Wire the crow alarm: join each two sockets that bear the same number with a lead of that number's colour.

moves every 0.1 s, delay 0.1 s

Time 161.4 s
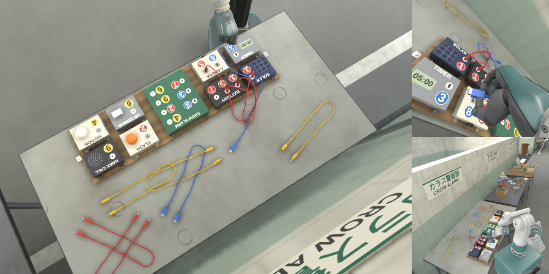C576 R524757419490599495549500413006t517532606i518561608m506546563r490543556l478542550e450692489

hold
hold
R512505499495499511500
R522511497489499521500
R524516498486499525500t501507496i502490494
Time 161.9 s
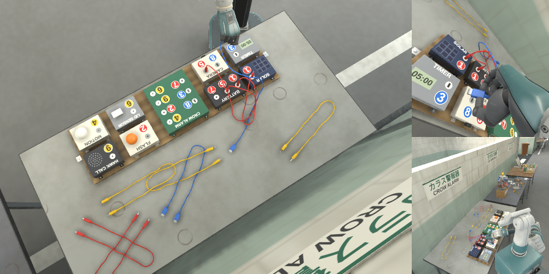C576 R526759419480598490550501413006t517532606i518561608m506546563r490543556l478542550e452694488

R517520499485499525500t501509495i502488493
R511522501485499525500t502511494i503487492
R507522502485499526500t501513493i503486491e533522488
R506521501486499526500t501514492i503484490
R506520500486499524500t500510495i501488493m500500499
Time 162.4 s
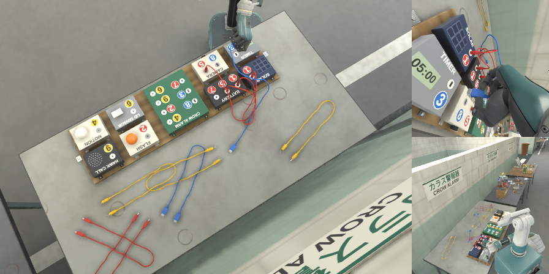C576 R532769417441573465551500414006t518532606i519561608m506546563r490543556l478542550e470708479

R506520501489499519500t500508496i501490494
R504517502492500513500t501506497i500491495
R502510502496500506500
R501503501
Rm500500501
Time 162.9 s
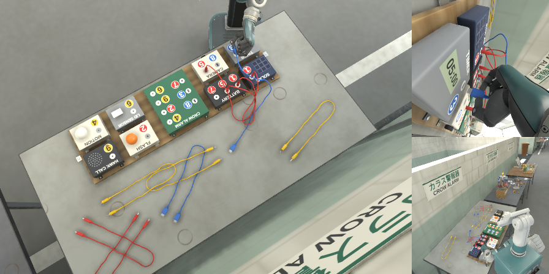C576 R533776417425550456551500414006t518532607i518560608m506546562r490543556l478542550e483717478

hold
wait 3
R500500500
hold
hold
hold
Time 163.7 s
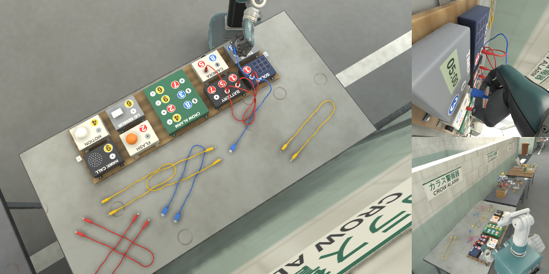C576 R533776416426550456551500414006t518532607i518560608m506546563r490543556l478542550e483717478

hold
hold
R506503503500499502500t499510495i502488493m500499500
R510506504501498503500t500511495
R509505503501499503500i503487493
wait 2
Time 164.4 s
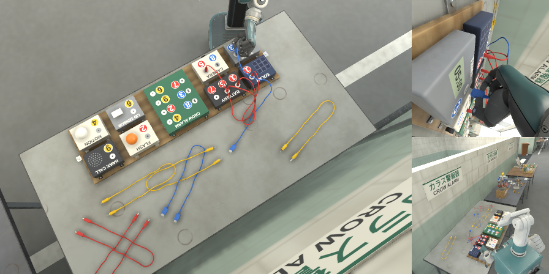C576 R535778417425548455552502415006t518532607i518560608m506545563r490543556l478542550e485718478

hold
hold
hold
hold
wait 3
R501499501495500497500
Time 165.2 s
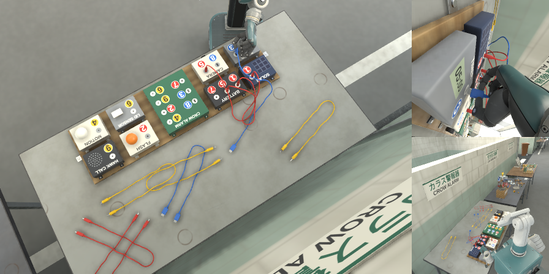C576 R535778417425548455552503415005t518532607i521560608m506545563r490543556l478542550e486718478

R500498501490500495500
R500499501492500496500
R500499501
hold
Rt502511494
hold
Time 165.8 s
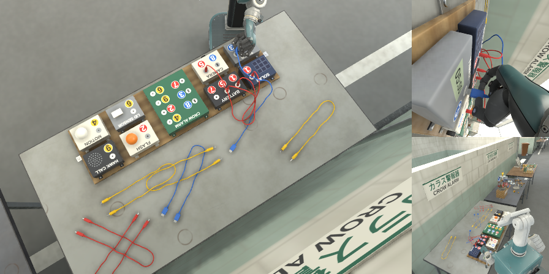C576 R535778417427548451552492415005t518532607i521560608m506545563r490543556l478542550e485719479

hold
R501500501499500501500
R501501500
R502504500500500501500e504500497
R502506501
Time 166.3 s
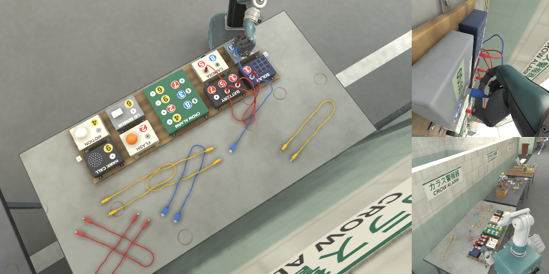C576 R535778417427547451552491415005t518532607i521560608m506545563r490543556l478542550e485719479

R501504501
Rt502512494i500487492
Rt503515492i501484490
Rt503518490i501482488
Rt504520488i503480486
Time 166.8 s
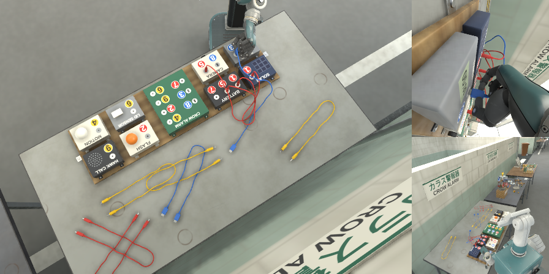C576 R535780417427547451552492415005t518532607i520560608m506545563r490543556l478542550e486719479

Rt504523486i505479485
Rt504525484i506477483
hold
hold
hold
R502500500499501502500
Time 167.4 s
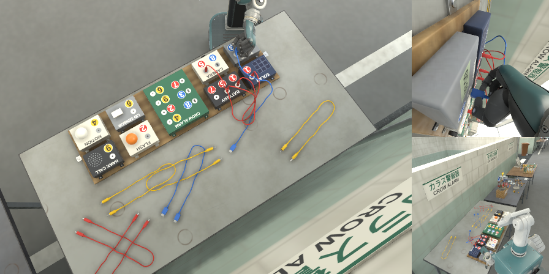C576 R535780417427547451552492415006t518532607i518560608m506545563r490543556l478542550e486719479

R502500500499501504500
R502501500499501505500
R502501500499501505500
R502501501
hold
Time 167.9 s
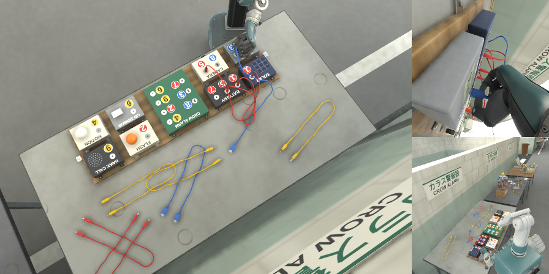C576 R535780417423541451551495414006t518532607i518560608m506545563r490543556l478542550e489720478

hold
hold
R501502500
R501503500
R501505501
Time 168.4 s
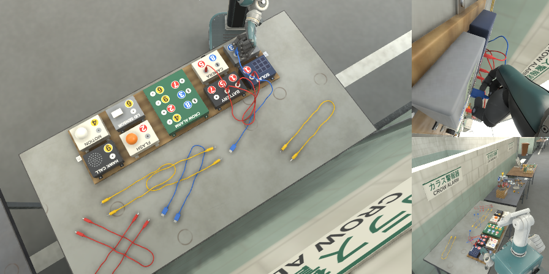C576 R535780417423541451551495414006t518532607i518560608m506545563r490543556l478542550e489721479

R501506501
R500507501
R500508502
R501508502
R501509502
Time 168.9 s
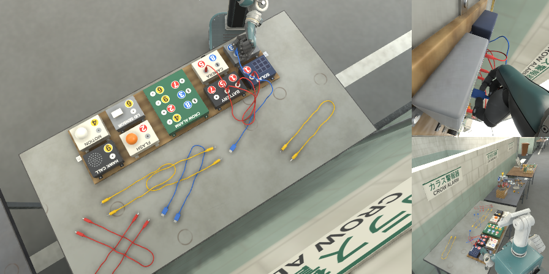C576 R535781417423540451551494414006t517532607i518560608m506545563r490543556l478542550e490721479

R501509502501499501500t504525484
hold
R500507501
hold
R500506501
R500502501
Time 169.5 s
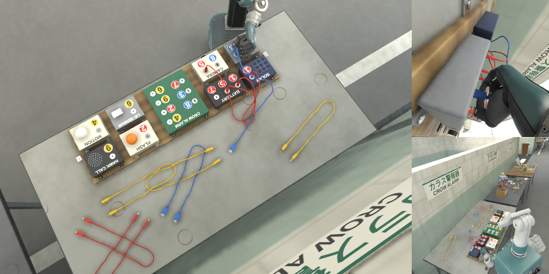C576 R536782417423540451552494415005t514532607i518561609m506545563r490543556l478542550e490722479

R500499501t505519489i504481488
Rt501507497i501493497
R500499502t500499500i500501500
Rt499498500
R500499501t500497500i500502500
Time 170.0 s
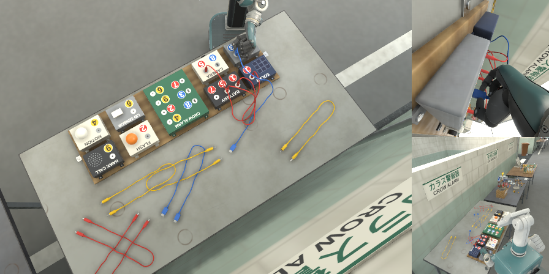C576 R536782418423540451552495415006t514532607i518561609m506545563r490543556l478542550e489721479

Rt500497500i500502499
Rt500495500i499506499m500500502r500499501l500499501
Rt501498500i499505499m500499506r500499502l501497503
Rt502499500i499503500r500498506l500499504
Rt503501500m500500506r500499504l501498504
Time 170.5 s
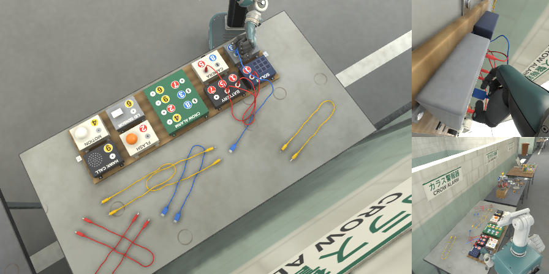C576 R535782418423540451552495415014t514527607i517567608m506544567r490542557l478540552e489721479

R503499502t502498500i500501500m500500506r501497504l501500505
R511495507r500499505
R518489512l501500503e507500496
R515477510500494500500l500500502
R507468505501487499500m500500501
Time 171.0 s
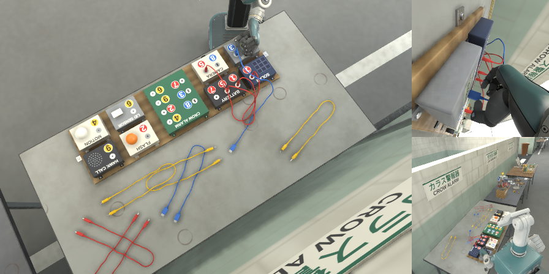C576 R540778421424540450553495415016t517525607i517568608m506544573r490540565l479539558e491722479

R498469502501480498500r500500501l500500501
R496473502502475498500
R495474502502473498500e453461500
R495474503503473498500
R494474503504473498500
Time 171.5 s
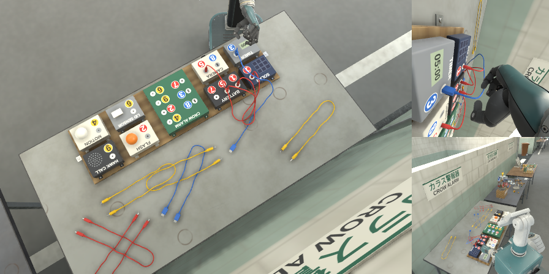C576 R540763421451544425582495444016t517525607i517568608m506544574r490540566l478539559e471707477

R492474503504473498500
R489474504505473498500
R487474504506473498500
R485475505508473499500
R483476505508474500500
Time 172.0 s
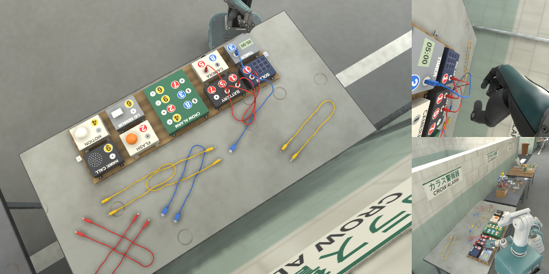C576 R536749422493552415599495489016t517525607i517568608m506544574r490540566l478539560e449685486

R480477505509474500500
R477479506510474501500
R473481506511474503500e489481519
R471484507511475504500e493489514
R469488508512476505500e497491505
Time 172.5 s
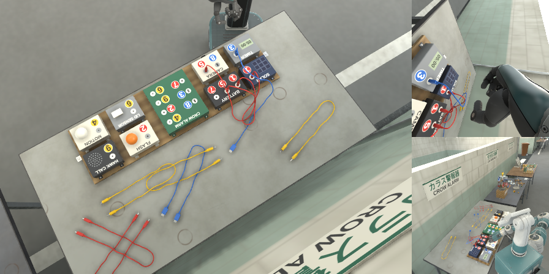C576 R525739426530566431593496536016t517525607i517568608m506544574r490540566l478539560e438669499

R470491508512478506500
R481494504507486504500
R494498501503495502500
hold
hold
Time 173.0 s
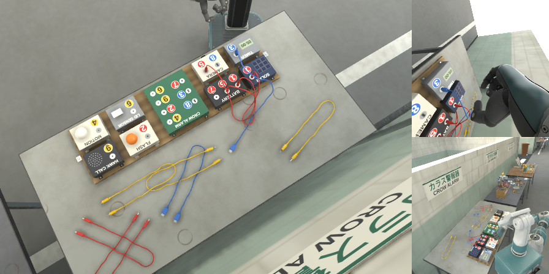C576 R515736429541576449581495558016t517525607i517568608m506544574r490540566l478539560e438666500

hold
hold
hold
R500499500
hold
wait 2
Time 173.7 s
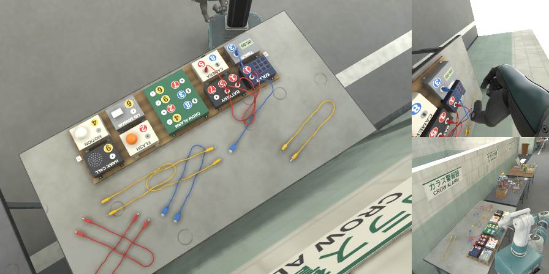C576 R515736428540576449581495558016t517525607i517568608m506544574r490540566l478539560e438666499

B501499501
B502496504
R501500501 B503492509
B504488515
B506484520
B508480524
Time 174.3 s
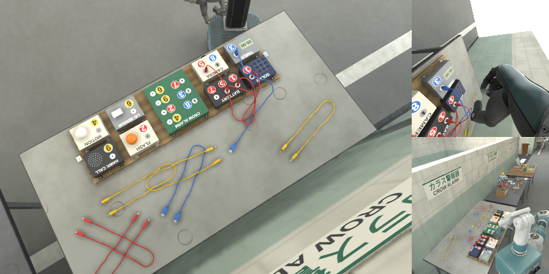C576 R515736426542576450580495560016t517525607i517568608m506544574r490540566l478539560e436666495

B510476528
B511473532
B512470536
B514467540
B515464544
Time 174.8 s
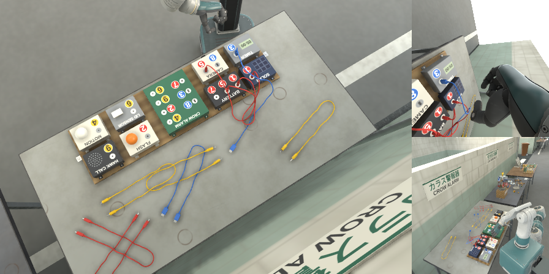C576 R515736416547576455573495568016t517525607i517568608m506544574r490540566l478539560e430666476

B516462547
B517460550
B519457553
B520455555
B521453557
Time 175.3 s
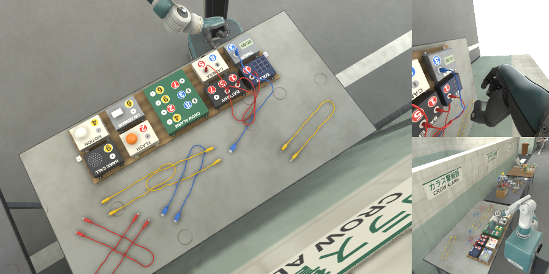C576 R519736401554576464560495580016t517525607i517568608m506544574r490540566l478539560e424666445

B521452558
B521451560
B522451561
B522451561
B522450561
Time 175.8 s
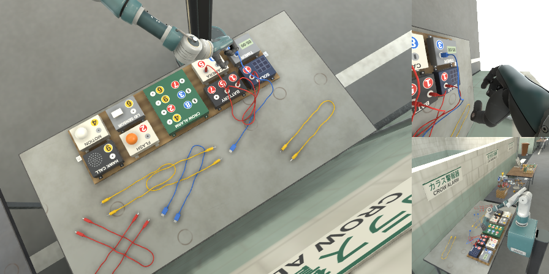C576 R527736383561576477541495591016t517525607i517568608m506544574r490540566l478539560e425666405

B522450561
B522451560
B521453558
B520454557
B519455556
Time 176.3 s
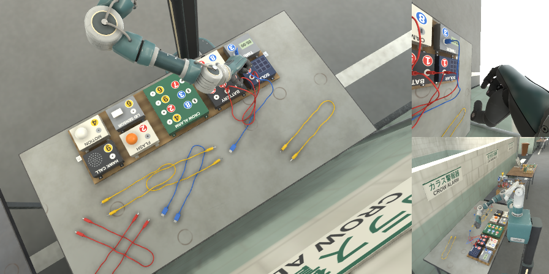C576 R539736367564576491519495598016t517525607i517568608m506544574r490540566l478539560e435666365

B519456554
B518458551
B517461547
B515464544
B514467541
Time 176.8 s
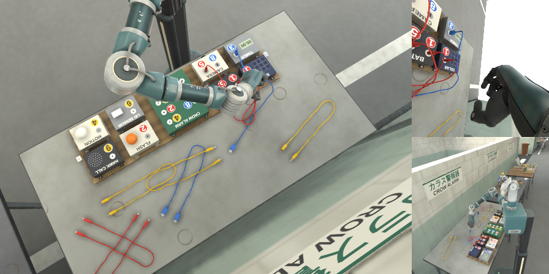C576 R553736356565576504500495600016t517525607i517568608m506544574r490540566l478539560e451666333

B513470537
B511473533
B509476529
B508479525
B507483520
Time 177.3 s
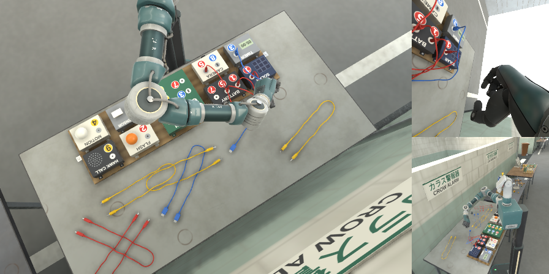C576 R563736350564576512486495599016t517525607i517568608m506544574r490540566l478539560e465666314

B505488515
B503492510
B502496505
hold
hold
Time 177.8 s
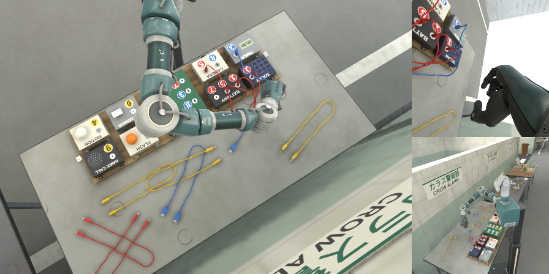C576 R567736348563576516481495598016t517525607i517568608m506544574r490540566l478539560e471666307

hold
R499502501
R499508501e500509500
R500516501e500518500
R500522502e500524500
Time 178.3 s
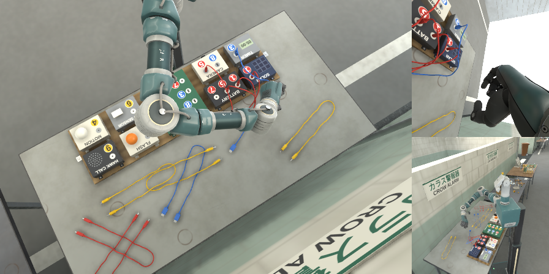C576 R567738348563576516481495598016t517525607i517568608m506544574r490540566l478539560e471667307

R500526502e501525500
R499528502e501526500
R499524501e500524500
R499520501e499523500
R499516502e498521500
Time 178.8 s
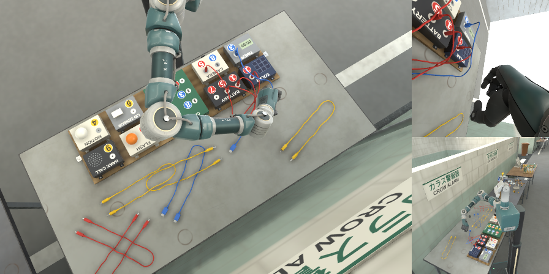C576 R567752348563576516481495598016t517525607i517568608m506544574r490540566l478539560e471680307

R500509502e498514500
hold
hold
hold
hold
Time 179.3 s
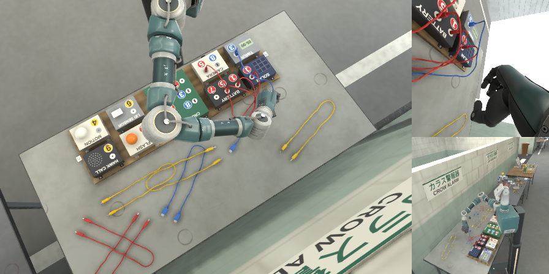C576 R567756348563576516481495598016t517525607i517568608m506544574r490540566l478539560e471686307

R497500499500498501500
R489500489498490506500
R480500478496482512500
R476503472494479516500
R475507472492479518500
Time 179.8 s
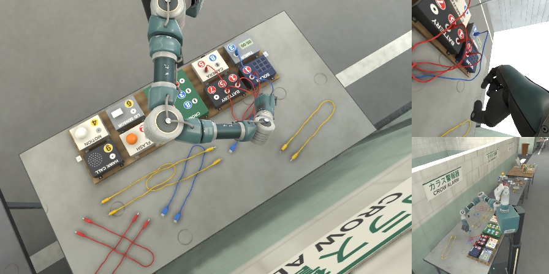C576 R563756343554581521469496595016t517525607i517568608m506544574r490540566l478539560e473685307

R475511472490480519500
R475515473488480519500
R476519475486482519500
R477523476484484519500e531499504
R479526478482485518500e532500506
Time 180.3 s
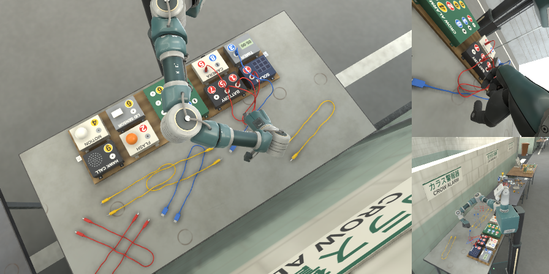C576 R549764327517597517438497578016t517525607i517568608m506544574r490540566l478539560e486684308

R481529481480487518500e531505507
R484532485479489518500e536508510
R486534487479490518500
R490533490479491516500
R492534494479493514500e530529516
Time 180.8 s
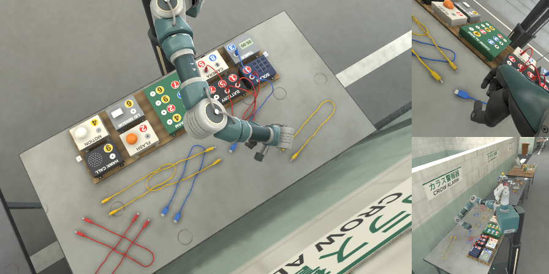C576 R539780316484597483422499563016t517525607i517568608m506544574r490540566l478539560e503687312

R495528498484496510500e523528515
R496521500491498506500e516520512
R499511501496499502500e508511507
hold
hold
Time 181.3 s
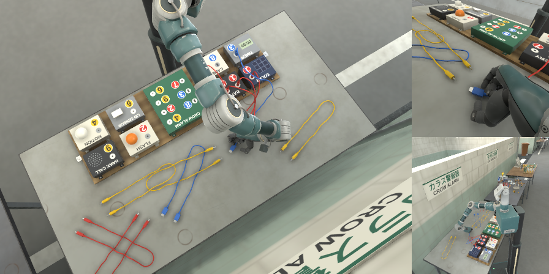C576 R536793313471587459418500557016t517525607i517568608m506544574r490540566l478539560e514698319

hold
hold
hold
R499499502
hold
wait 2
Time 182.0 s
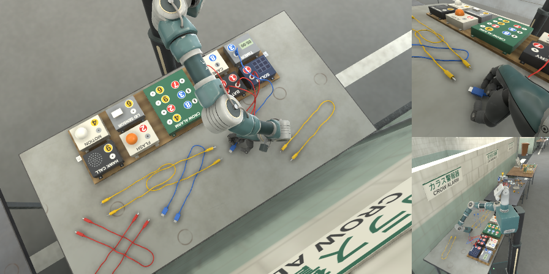C576 R536793313472587459418500557016t517525607i517568608m506544574r490540566l478539560e514698319

R499499502
R497499503
R495500504500501500500
R494500504
R494500504500501501500
R494500503
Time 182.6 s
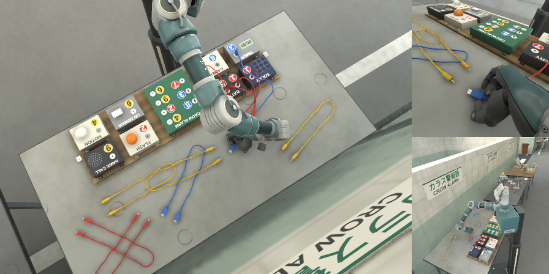C576 R534794314471587460419500558016t517525607i517568608m506544574r490540566l478539560e513697318

R495501503499501500500
R497502502
R499503501500501500500
R500504501
R500504501
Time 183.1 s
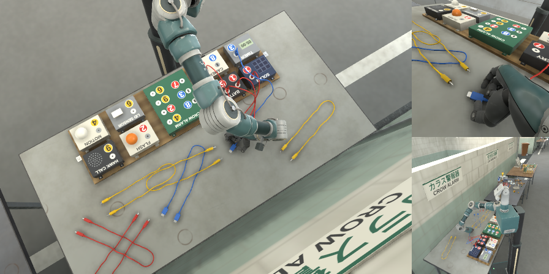C576 R532795314470586460420500559016t517525607i517568608m506544574r490540566l478539560e512698318

R499504502
R499504502
R500504501
R500504501
R500504501
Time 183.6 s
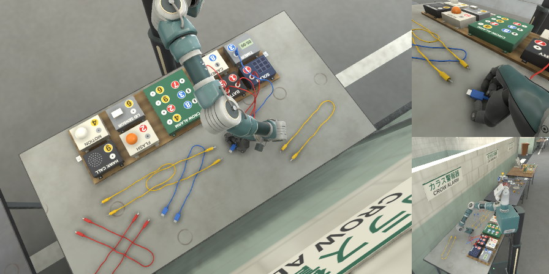C576 R533798314470586460420500560016t517525607i517568608m506544574r490540566l478539560e513700319

R499504501
R499504501
R499499501
Rt499500500
hold
